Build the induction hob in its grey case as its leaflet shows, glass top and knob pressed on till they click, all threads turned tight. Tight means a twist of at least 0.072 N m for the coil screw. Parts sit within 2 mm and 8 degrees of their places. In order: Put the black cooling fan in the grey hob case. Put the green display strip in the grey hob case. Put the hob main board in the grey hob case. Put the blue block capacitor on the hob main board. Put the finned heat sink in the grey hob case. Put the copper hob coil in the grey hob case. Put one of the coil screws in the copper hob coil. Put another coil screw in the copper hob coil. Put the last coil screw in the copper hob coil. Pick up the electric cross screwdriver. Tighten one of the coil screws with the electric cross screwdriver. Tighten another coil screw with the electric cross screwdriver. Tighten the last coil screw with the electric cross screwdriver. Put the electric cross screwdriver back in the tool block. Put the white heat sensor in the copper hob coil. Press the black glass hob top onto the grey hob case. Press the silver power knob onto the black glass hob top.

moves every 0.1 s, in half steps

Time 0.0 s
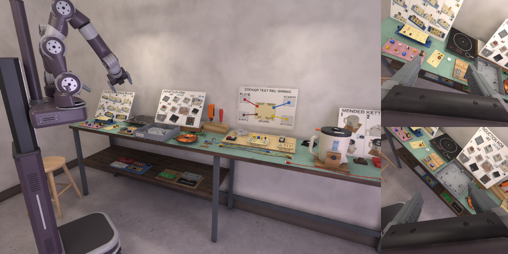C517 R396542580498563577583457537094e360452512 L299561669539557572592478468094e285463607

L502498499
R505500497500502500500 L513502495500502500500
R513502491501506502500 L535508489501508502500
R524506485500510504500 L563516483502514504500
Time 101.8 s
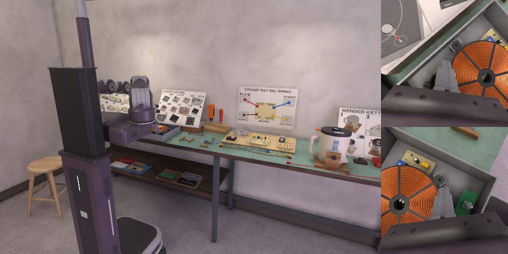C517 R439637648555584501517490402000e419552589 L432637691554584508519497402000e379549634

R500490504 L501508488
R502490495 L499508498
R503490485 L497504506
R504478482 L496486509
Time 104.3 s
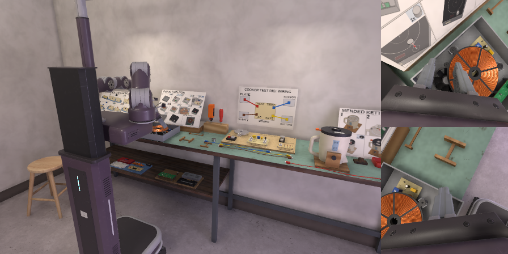C517 R453621632556582504516495401000e427527578 L430622693555583505519493402039e376539634

R582468424502504495500 L452488502504482498500
R582466424501506493500 L448496504504482498500
R582466424 L447502503504482500500
R580468425500504496500 L445502503503480501500
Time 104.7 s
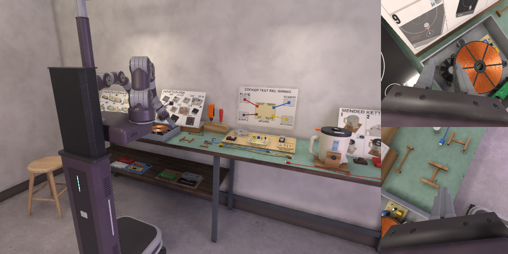C517 R470615617559580504513495401000e435517568 L419621695555582514532495405039e371531634

R580468425500504496500 L445502503502480499500
R582468424501506493500 L445502503504480498500
R582466424501506493500 L446502505504480498500
R582466424501504493500 L446504505504480498500
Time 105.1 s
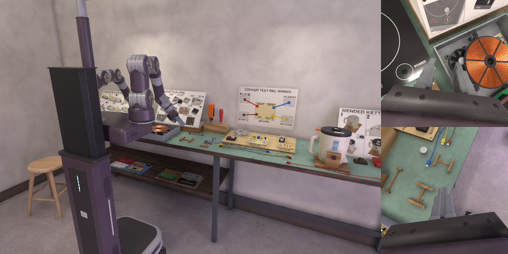C517 R487608601562579503510496401000e442509557 L408622696553581524546496411039e365527633

R582466424501504493500e531468455 L445504503504480498500e485498497
R582466424 L447502503504480498500
R580466425500504496500 L446502505504482498500
R580468425501506493500 L446504505504482498500
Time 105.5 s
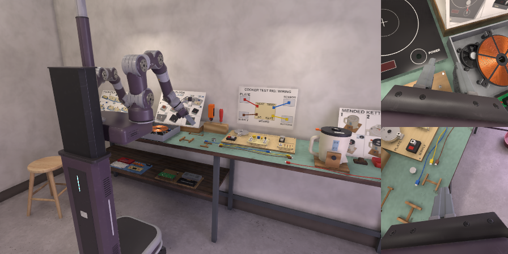C517 R503602586564577503508497400000e448503546 L396623698550580533558497418039e359526632

R582468424501506493500 L445502503504480500500
R582466424501504493500 L445502503503480501500
R582464424501504493500e510492477 L445502503502480499500e476494501
R582466424501506493500 L445504503504480498500e476496501
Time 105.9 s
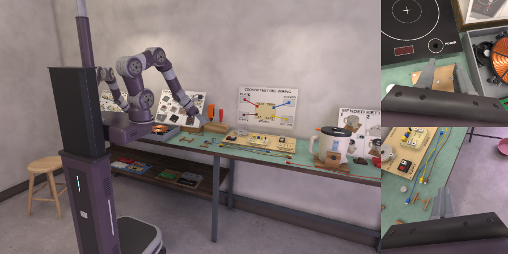C517 R520596571567574502505498400000e452499536 L385624699546579542569498427039e354525631

R582466424 L448504504504482498500
R580464425500504496500 L453502504504484498500
R577466426501504493500 L461500502502486499500
R573468433501504493500 L467500501502488499500
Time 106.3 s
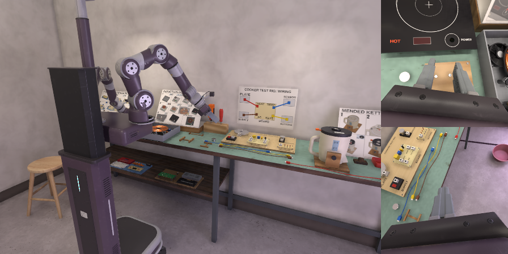C517 R536589556569572501503499400000e456497530 L375625700541577548577499436039e350525630

R557476446500504496500 L476500501502490499500
R541482461 L483500502502492499500
R523488479500502496500 L491498500
hold
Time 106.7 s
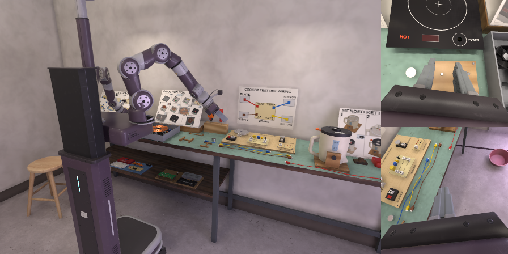C517 R545586548571571500501499400000e459496527 L371625701539576551580499440039e348526629

L499498498
hold
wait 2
R499500498
L500500500
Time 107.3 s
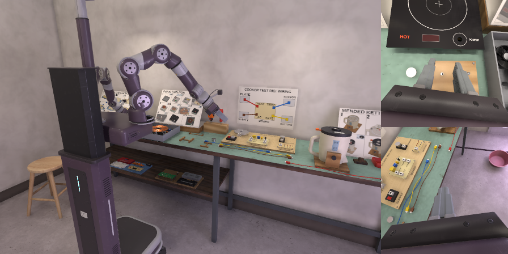C517 R545586548571570500501499400000e459497527 L371625701539576551580499440039e348526629

hold
hold
L499496498
hold
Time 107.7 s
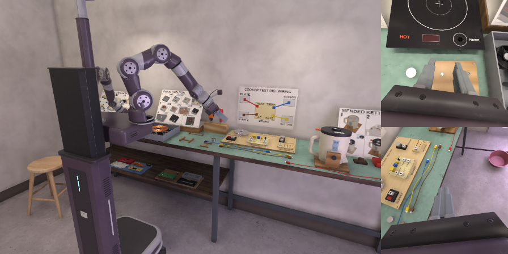C517 R545586548571570500501499400000e459497527 L371626701539576551580499440039e348526630

L499506498501500502480
L500524496
L502540495
L502550495
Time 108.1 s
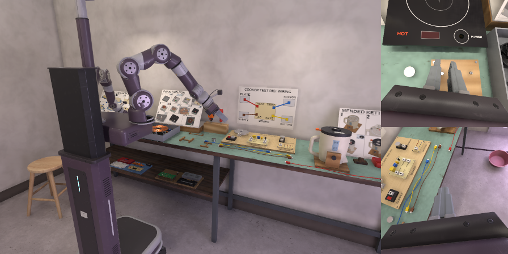C517 R545586548571570500501499400000e459497527 L371630701539577551580500440019e348530630

L500548496
L498538496502500499500
L498522496
L499508498
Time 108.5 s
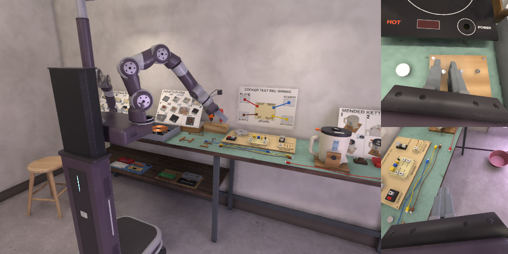C517 R545586548571570500501499400000e459497527 L371639700539576552580500440019e348537631

hold
hold
hold
L499498498500500500481
hold
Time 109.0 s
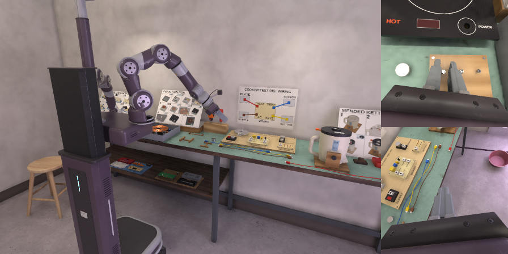C517 R545586548571570500501499400000e459497527 L371639700539576552580500440010e348538631

hold
hold
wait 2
L499478498
L504456495
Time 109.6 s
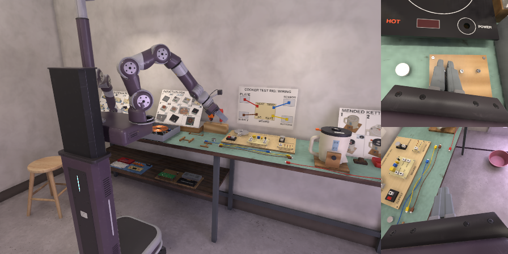C517 R545586548571570500501499400000e459497527 L371638700539576552580500440008e348537631

L526444480500506500500
L551446460500514500500
L571454445500518500500
L582462437500520500500
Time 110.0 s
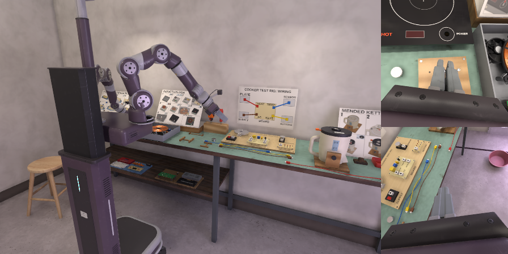C517 R545586548571570500501499400000e459497527 L380627694542576549576501435008e353526626

L586468435499522498500
L587470433497522499500
L587470433497522499500
L585472434499522498500
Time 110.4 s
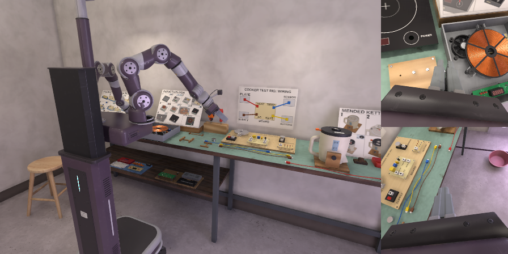C517 R545586548571570500501499400000e459497527 L398621680549576542565500424008e361518620

L581484438499522498500
L570500444500520500500
L546518463
L520528483499506498500
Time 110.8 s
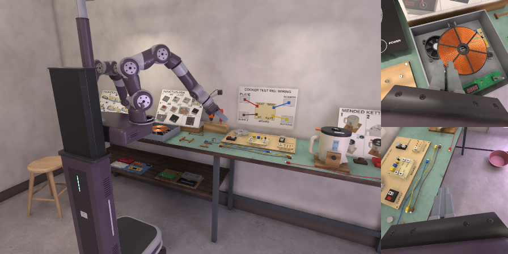C517 R546586547571570500501499400000e459497527 L411620670553576536556501417008e368516616

L503522494
hold
hold
hold
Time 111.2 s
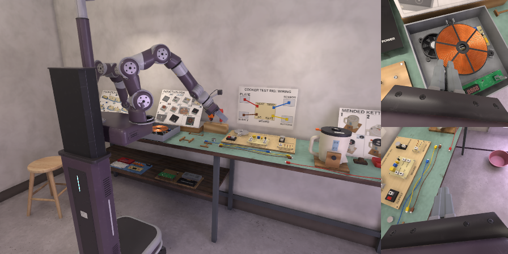C517 R545586548571570500501499400000e459497527 L412623669554576535555500416008e369519617

L503510496
L505522497
L504528498
L500524500
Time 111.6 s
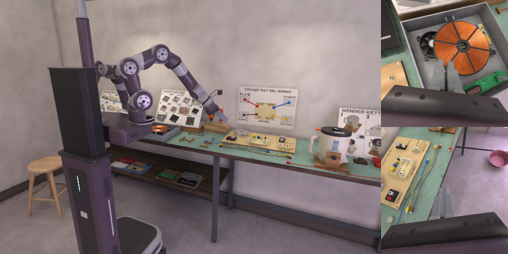C517 R545586548571570500501499400000e459497527 L413627669554576535555499416008e369522617

R497498499 L497514499
hold
hold
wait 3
L499500498
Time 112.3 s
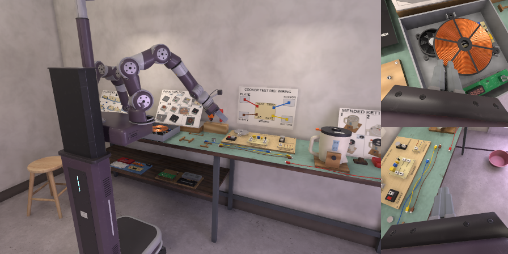C517 R545586548571570500501499400000e459497527 L413629669554576535555500416008e370524618

L499504498
L499506498
L500506500
L499508498
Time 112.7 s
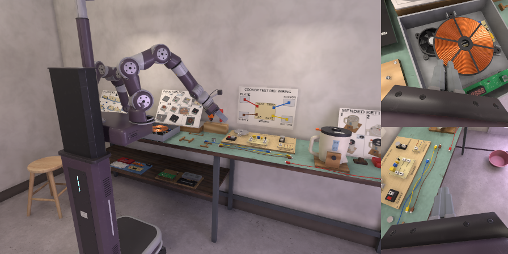C517 R545586548571570500501499400000e459497527 L413630669554576535555500416008e370525618

L499508498
L499506498
hold
L499500498
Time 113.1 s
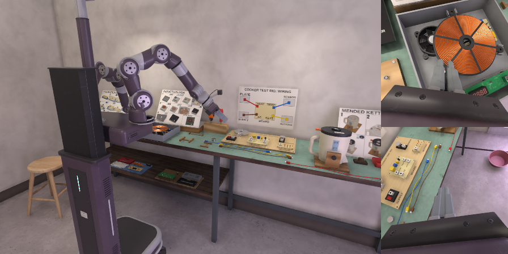C517 R545586548571570500501499400000e459497527 L413632669554576535555500416008e370527618

hold
hold
hold
hold
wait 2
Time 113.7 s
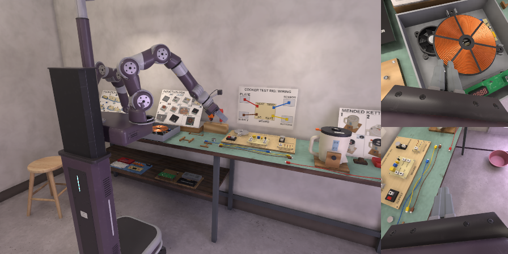C517 R545586548571570500501499400000e459497527 L413632669554576535555500416008e370527618

L499498498500500500510
L499498498500500500508
hold
hold
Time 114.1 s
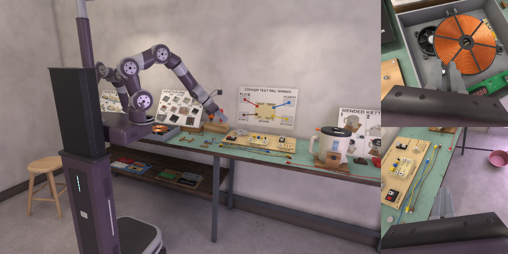C517 R545586548571570500501499400000e459497527 L413632669554576535555500416016e370527618

L497494499
L497478499
L493462504500498500500
L473458521500496500500
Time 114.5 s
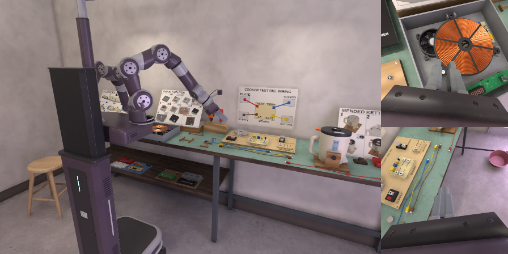C517 R545586548571570500501499400000e459497527 L412628669554576536555500417016e369523618

L450464539500492500500
L431482554500490500500
L423498560500488500523
L419504565500488500500
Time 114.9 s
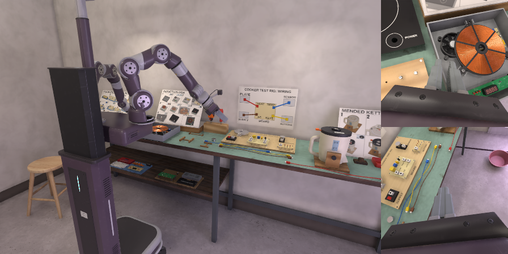C517 R545586548571570500501499400000e459497527 L400624680552576539561500420021e362521622

L419502565500488500500
L423502560501488502500
L430502552501488502500
L447500541503490501500
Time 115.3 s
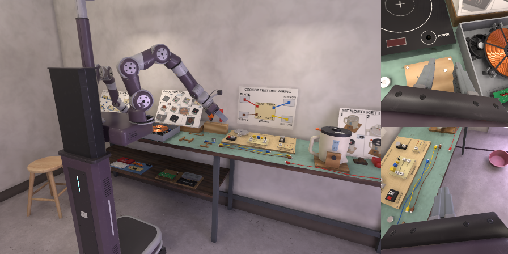C517 R545586548571570500501499400000e459497527 L384625693548576543567499426039e353525628

L465498527
L484498513
L495498503500498500500
hold
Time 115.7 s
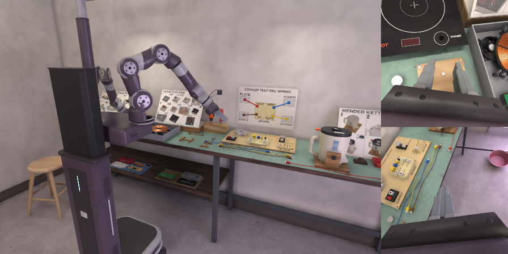C517 R545586548571570500501499400000e459497527 L380625697547576544569500427039e351526629

hold
L503516496500500500480
L503534494
L505548493
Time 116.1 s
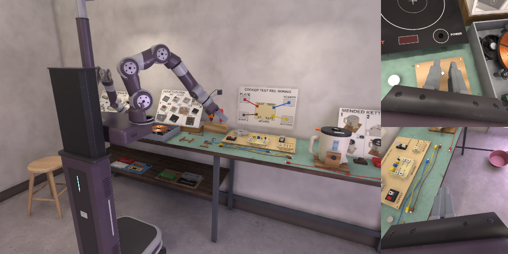C517 R545586548571570500501499400000e459497527 L380629696547576544569499428019e351529630

L503550494
L502544495
L499532498
L499516498
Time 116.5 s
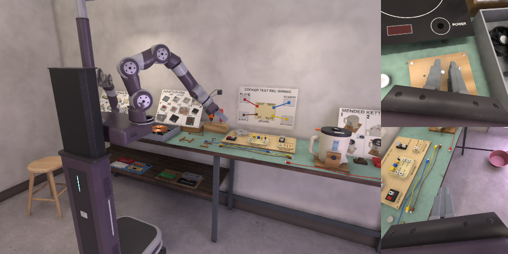C517 R545586548571570500501499400000e459497527 L381638695547576544569499427019e351537631

hold
hold
hold
L499498498500502500481
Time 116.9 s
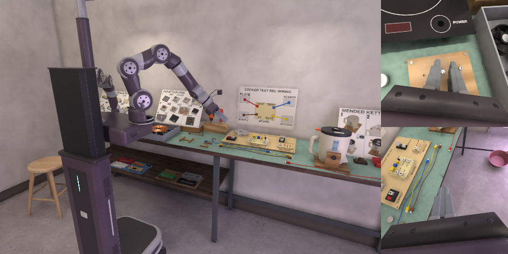C517 R545586548571570500501499400000e459497527 L381639695547576544569500427014e351538631

hold
L499500498500500500500
hold
hold
hold
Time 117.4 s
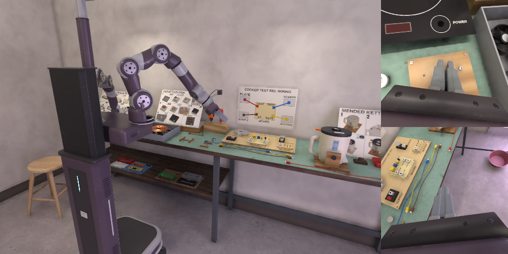C517 R545586548571570500501499400000e459497527 L381639695547576544569500427008e351538631

L499480498
L501456497
L504428498
L510414497
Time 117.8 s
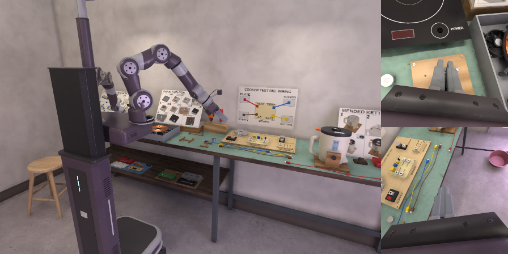C517 R545586548571570500501499400000e459497527 L381631695547576544569500427008e351531629

L535418498
L563434496
L588464495
L599490496
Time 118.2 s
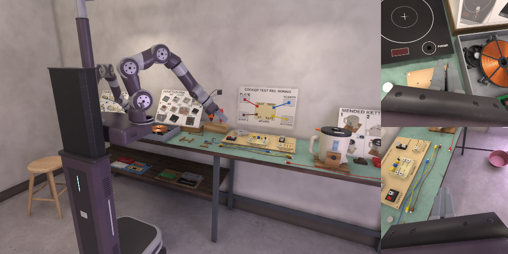C517 R545586548571570500501499400000e459497527 L393618695547577544569500427008e358520626

L603504494
L603506494502500499500
L602506492
L602508492
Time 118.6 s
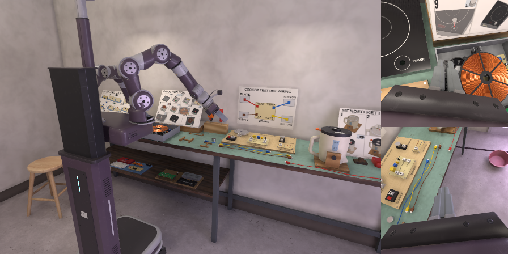C517 R545586548571570500501499400000e459497527 L414620693547577544569500427008e372523625

L603508494
L603508494
L598506494
L589506494
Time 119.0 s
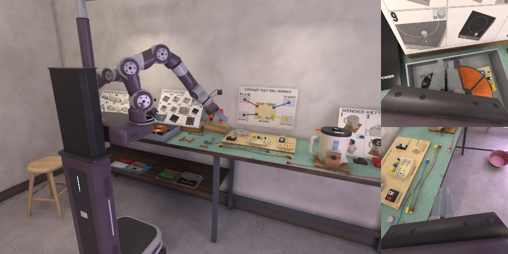C517 R545586548571570500501499400000e459497527 L436623692547577544569500427008e384528624

L568502496
L545500499
L522498500
hold
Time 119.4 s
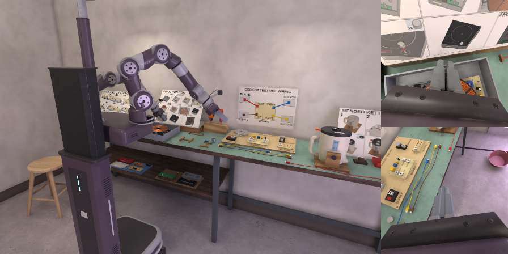C517 R545586548571570500501499400000e459497527 L446623691547577544569500427008e391531624

L499498498
hold
L497500499
L497512499
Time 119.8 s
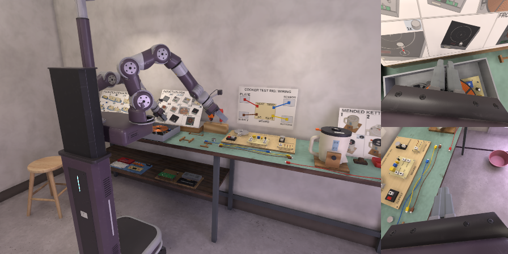C517 R545586548571570500501499400000e459497527 L447623691547576544569500427008e391531624

L496524500
L497526499
L497522499
L498514496
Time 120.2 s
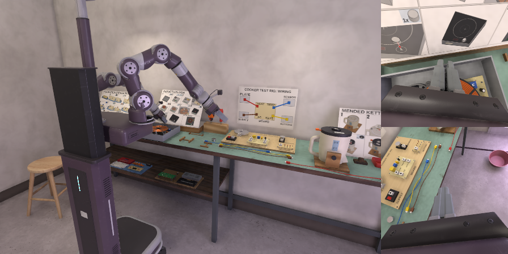C517 R545586548571570500501499400000e459497527 L446629691547577544569500427008e391536624

hold
hold
L497496499
hold
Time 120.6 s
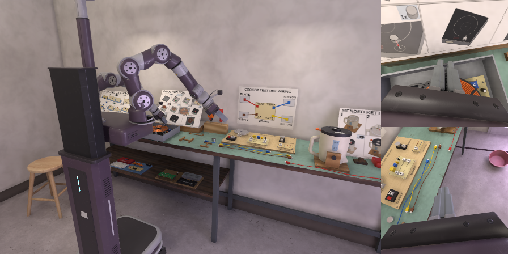C517 R545586548571570500501499400000e459497527 L446629691547576544569500427008e391537624

L497500499
hold
L499502498
L499504498
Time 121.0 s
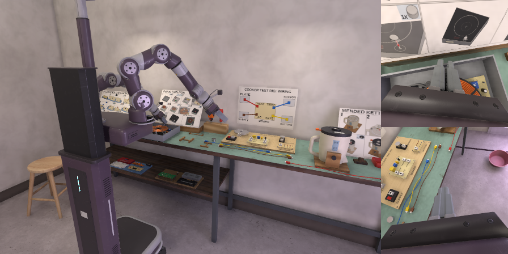C517 R545586548571570500501499400000e459497527 L446630691547576544569500427008e391537624

L497508499
L497508499
L497508499
L499506498
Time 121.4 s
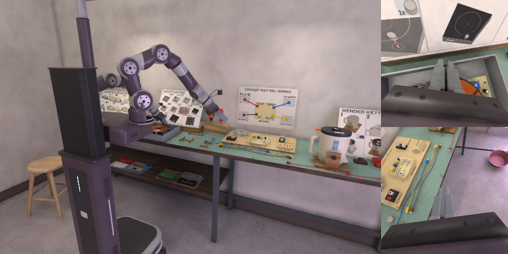C517 R545586548571570500501499400000e459497527 L446632691547576544569500427008e391539624

L497498499
hold
hold
hold
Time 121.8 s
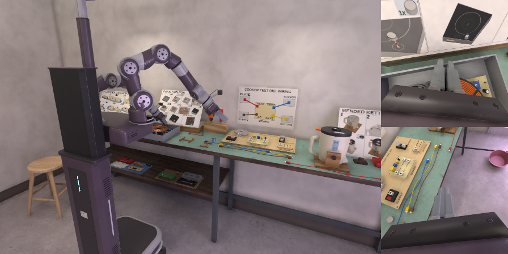C517 R545586548571570500501499400000e459497527 L446631691547576544569500427008e391539624

hold
hold
L498498496
L498500496
L498502496
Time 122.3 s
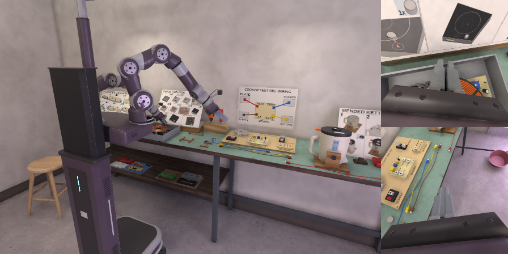C517 R545586548571570500501499400000e459497527 L446632691547576544569500427008e391539624

hold
hold
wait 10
L496504497
L496502497
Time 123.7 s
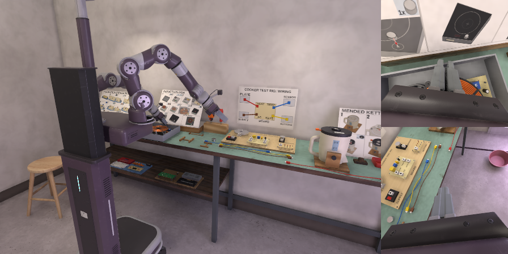C517 R545586548571570500501499400000e459497527 L446632691547576544568500427008e391539624

hold
L498502496
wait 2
L499502498
hold
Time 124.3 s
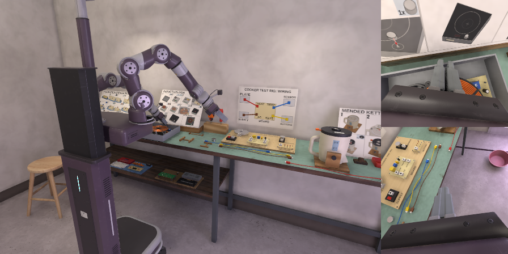C517 R545586548571570500501499400000e459497527 L446632691547576544569500427008e391539624

L497502499
hold
hold
L496502497
hold
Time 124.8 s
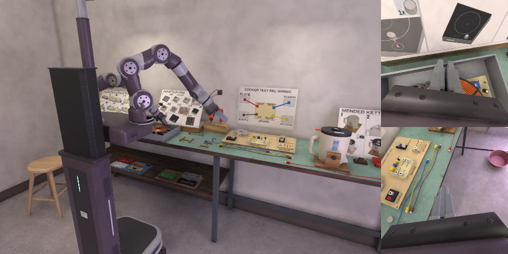C517 R545586548571570500501499400000e459497527 L446632691547576544569500427008e391539624

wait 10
L498500496
hold
L497502495
L498502496
L499502498
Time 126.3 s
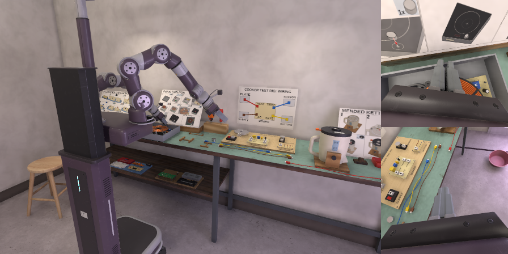C517 R545586548571570500501499400000e459497527 L446632691547576545569500427008e391539624

hold
L500502500
L498502501
L496502500
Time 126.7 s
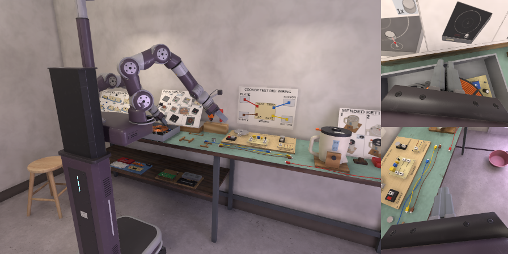C517 R545586548571570500501499400000e459497527 L446632691547576544569500427008e391539624

hold
L495496498
L495498496
L495502496
